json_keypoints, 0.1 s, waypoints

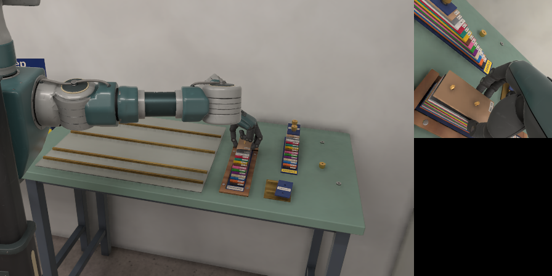R 401 -603 65, -6 -6 -100, -18 -98 7, 42, tips 15 17 124, 24 75 126, 6 74 125, -10 40 64, -21 39 58. Base. Camera -862 -474 768, 88 0 -48, 2 -100 4
{"arm": {"points": [409.0, -595.6, 184.6, 407.1, -572.7, 62.7, 395.6, -633.9, 67.4], "thumb": [15.0, 17.0, 124.2], "index": [23.7, 74.5, 125.7], "middle": [6.4, 74.3, 125.4], "ring": [-9.6, 39.9, 64.2], "little": [-21.2, 39.2, 58.1]}, "base": [0.0, 0.0, 0.000]}

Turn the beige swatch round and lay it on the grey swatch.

{"arm": {"points": [408.8, -595.2, 182.3, 407.1, -573.5, 60.6, 396.1, -631.8, 64.9], "thumb": [14.9, 18.6, 124.9], "index": [23.6, 74.2, 124.8], "middle": [6.3, 73.8, 125.4], "ring": [-9.6, 40.0, 64.1], "little": [-20.9, 39.2, 58.8]}, "base": [-0.1, -0.9, -0.001]}
